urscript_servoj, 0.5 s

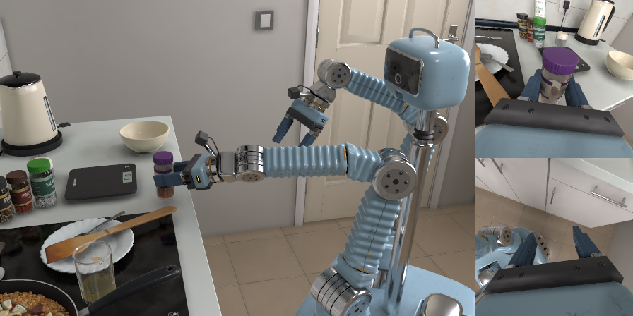R joints 50 -23 90 80 14 82 145, 289 79 996, 33 41 -85, 93 -30 22, 72. L joints 64 -37 40 114 45 14 138, 485 356 977, 91 32 -26, 33 -94 0, 46. Torso joints 248. Camera -215 1117 1524, 48 -76 -44, -84 -54 0
servoj([0.8705, -0.3986, 1.5669, 1.3900, 0.2374, 1.4238, 2.5243]) # right
rq_move(60) # right
servoj([1.1214, -0.6544, 0.6945, 1.9982, 0.7907, 0.2440, 2.4163]) # left
rq_move(129) # left
set_torso([0.248])

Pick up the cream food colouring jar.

servoj([1.3172, -0.5610, 1.8122, 1.0603, 0.4188, 1.5554, 2.4659]) # right
servoj([0.5350, -0.7020, 0.4360, 2.2054, 0.7499, 0.1030, 2.0940]) # left
rq_move(156) # left
